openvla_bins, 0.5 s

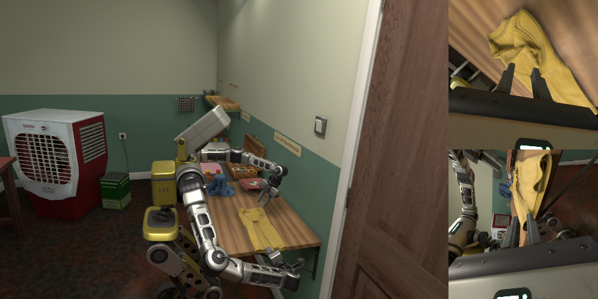R 199 449 1192, -21 -14 97, 42 88 22, 14. L 203 289 1481, -44 85 29, 65 52 -56, 31. Base. Camera 1570, 3 -95 -31

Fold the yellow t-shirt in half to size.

129 126 122 128 128 128 33 122 111 129 87 182 137 79 128 128 128
